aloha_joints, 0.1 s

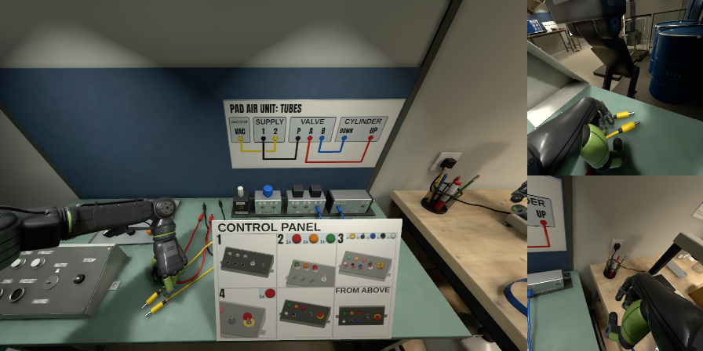R joints 144 103 -105 117 -107 97 -121, 357 -503 309, 20 21 -96, 71 -71 -1, 11, tips 17 28 106, 17 66 107, 6 44 74, -10 40 66, -21 39 60. L joints 87 50 -118 88 125 -89 -92, 315 298 16, -37 32 -87, 65 76 0, 15, tips 17 -26 107, 17 -68 108, 6 -43 74, -10 -40 66, -22 -39 60. Torso joints 443. Base. Head 0 37. Camera 109 -1 577, 80 1 -60, 1 -100 0
[1.517, 0.876, -2.064, 1.544, 2.177, -1.559, -1.607, 0.15, 0.017, -0.026, 0.107, 0.017, -0.068, 0.108, 0.006, -0.043, 0.074, -0.010, -0.040, 0.066, -0.022, -0.039, 0.060, 2.520, 1.796, -1.830, 2.038, -1.866, 1.692, -2.119, 0.12, 0.017, 0.028, 0.106, 0.017, 0.066, 0.107, 0.006, 0.044, 0.074, -0.010, 0.040, 0.066, -0.021, 0.039, 0.060, 0.443, 0.000, 0.000, 0.000, 0.006, 0.645]

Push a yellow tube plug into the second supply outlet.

[1.509, 0.867, -2.092, 1.520, 2.190, -1.533, -1.634, 0.15, 0.017, -0.026, 0.107, 0.017, -0.068, 0.108, 0.006, -0.044, 0.074, -0.010, -0.040, 0.065, -0.021, -0.039, 0.060, 2.518, 1.798, -1.832, 2.039, -1.867, 1.690, -2.119, 0.12, 0.017, 0.028, 0.107, 0.017, 0.066, 0.107, 0.006, 0.044, 0.074, -0.010, 0.040, 0.066, -0.021, 0.039, 0.060, 0.444, 0.000, 0.000, 0.000, 0.006, 0.645]
